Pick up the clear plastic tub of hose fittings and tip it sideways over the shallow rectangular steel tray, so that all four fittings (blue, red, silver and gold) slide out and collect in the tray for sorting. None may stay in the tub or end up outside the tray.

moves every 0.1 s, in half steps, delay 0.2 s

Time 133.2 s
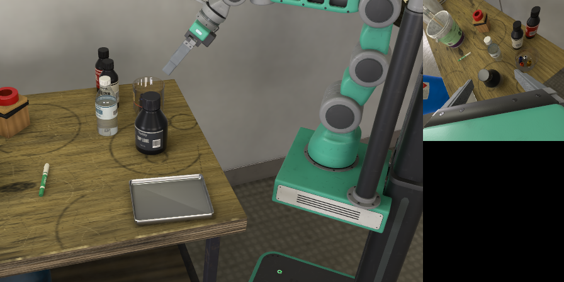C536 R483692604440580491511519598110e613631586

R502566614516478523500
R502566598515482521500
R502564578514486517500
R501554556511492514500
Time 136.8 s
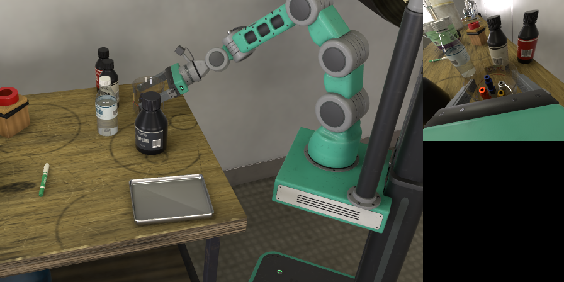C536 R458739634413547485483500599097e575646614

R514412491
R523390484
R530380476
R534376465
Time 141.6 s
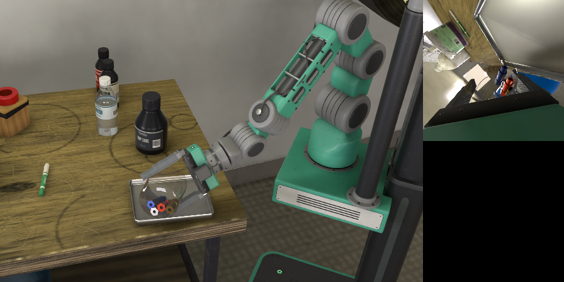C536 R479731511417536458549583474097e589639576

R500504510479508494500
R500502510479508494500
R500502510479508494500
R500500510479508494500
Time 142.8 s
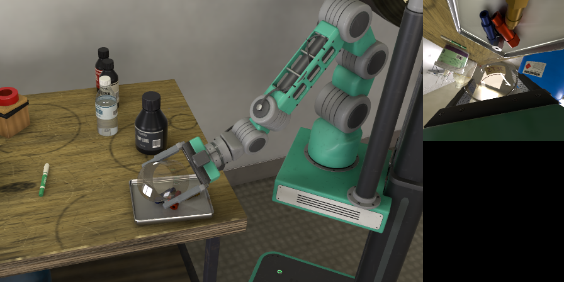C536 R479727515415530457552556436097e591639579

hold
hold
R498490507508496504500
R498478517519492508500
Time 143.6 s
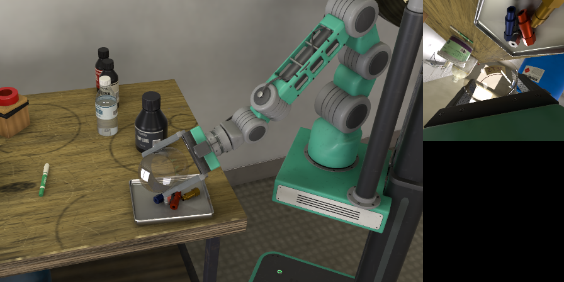C536 R479720520415531458550571451097e595637583

R499418581571476525500
R500420585571476525500
R501422590573476523500
R502424591573476523500
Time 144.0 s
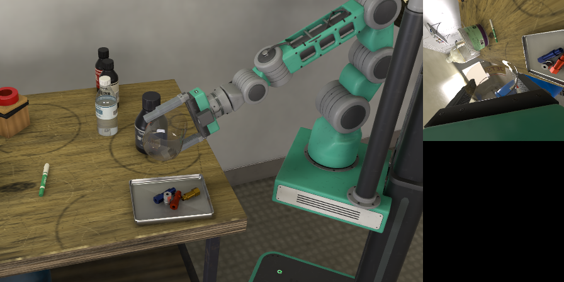C536 R478703536415535461538592501097e611635591

R502428594572476522500
R501434600573476520500
R502440604573476520500
R500444608573474520500
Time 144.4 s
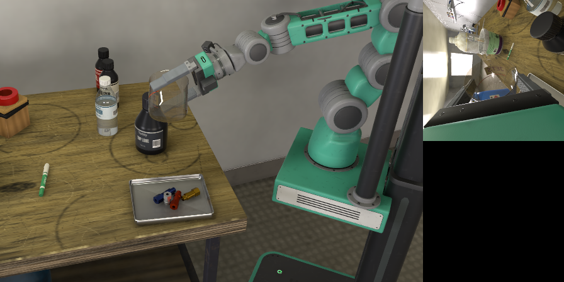C536 R478687556415539465516583554097e624635590

R499452614574474518500
R496464619571476515500
R493480624567478513500
R489498633561482512500
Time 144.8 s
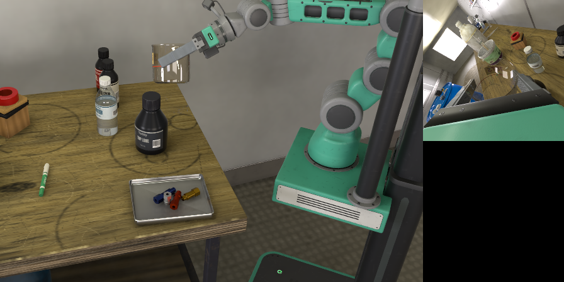C536 R478676579415543471492544589097e626636583

R484522629548488508500
R477542624532496505500
R471566614517504502500
R468586600506508501500
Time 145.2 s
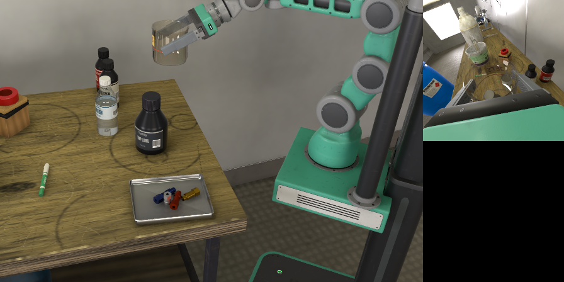C536 R475677605414547478478504597097e615634582

R464598583501508502500
R462610567501506502500
R462618551500506500500
R465622539
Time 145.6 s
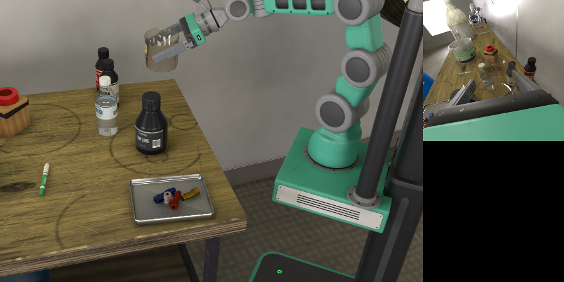C536 R468695625413547484481500598097e601634592

R469618528
R474614519
R480600511
R488582504
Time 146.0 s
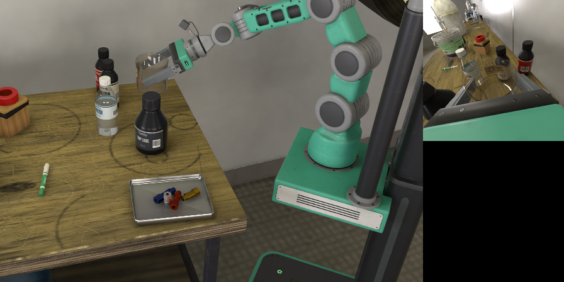C536 R461720633413547485483499598097e586639604

R496560501
R497542500
R500530500
R500518500
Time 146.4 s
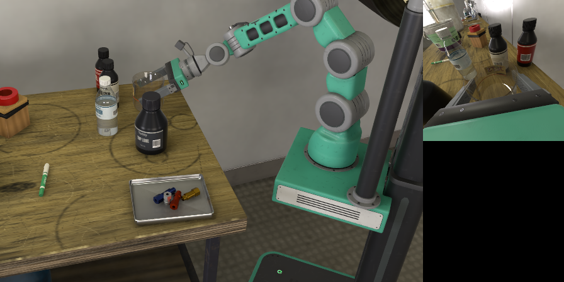C536 R458736634413547485483500599097e578645611

hold
hold
R502500499500500500513
hold
hold
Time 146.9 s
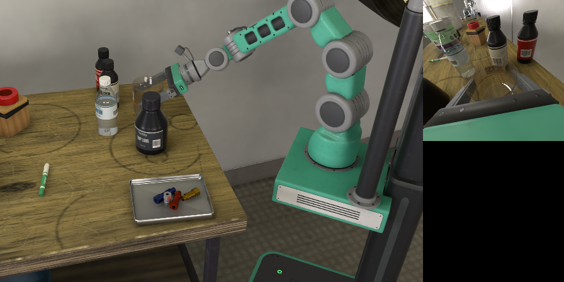C536 R458739634413547485483500599097e576647613

hold
hold
hold
hold
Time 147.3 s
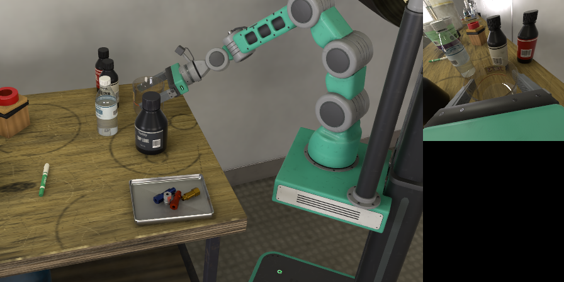C536 R459739634413547485483500599107e576647613

R508494501500500497500
R521482504501500494500
R538460505502500490500
R553444508503500485500
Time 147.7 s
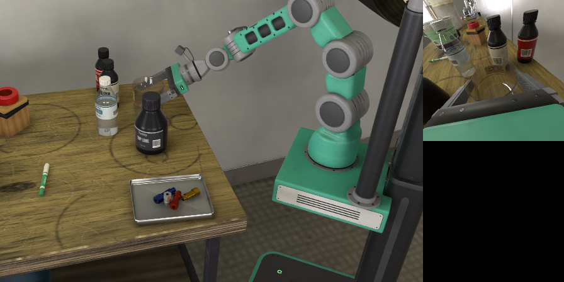C536 R459739634413548485483500599110e576646612

R560428508502500483500
R562420509502500483500
R556420509502500483500
R548424508501500486500
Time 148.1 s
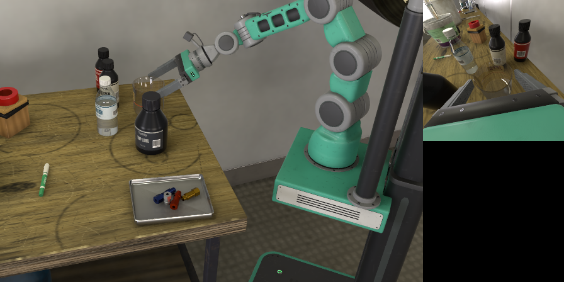C536 R469728635418555487483499599110e587639605

R532442505501500489500
R520466502
R507484502500498497500
R503494500
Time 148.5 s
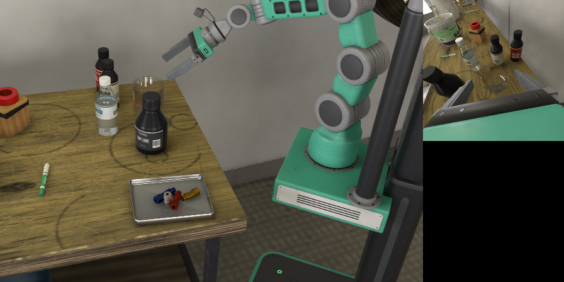C536 R479712637423563488484499599110e597635597

hold
R500500500
hold
hold
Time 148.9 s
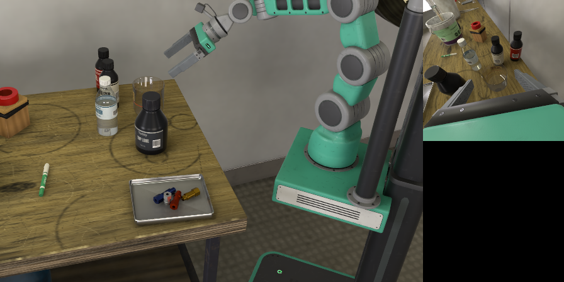C536 R480710637424564487483499599110e598634596

hold
hold
hold
hold
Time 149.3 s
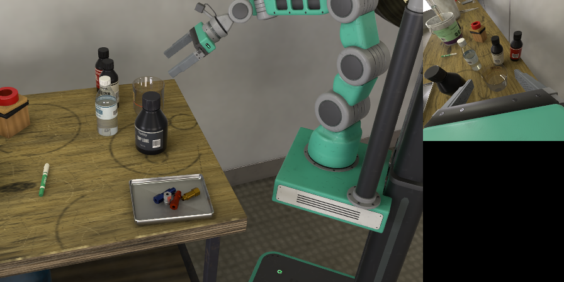C536 R480710637424564487483499599110e598634596

hold
hold
hold
hold
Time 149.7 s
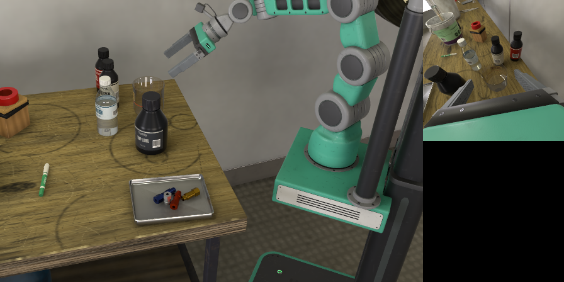C536 R480710637424564487483499599110e598634596

done
